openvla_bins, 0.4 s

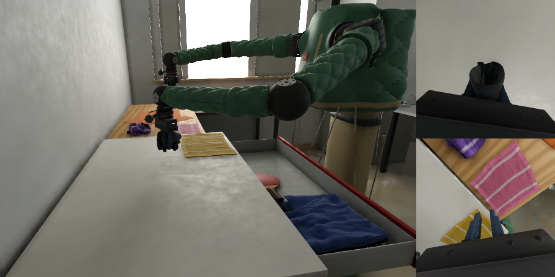R -216 -263 1530, 2 95 32, 32 -31 89, 20. L -173 29 1065, 1 95 31, -62 -24 74, 28. Base. Camera 1285, -2 -95 -32

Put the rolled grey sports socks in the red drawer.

128 128 128 128 128 128 46 151 128 127 128 132 129 62 128 128 128
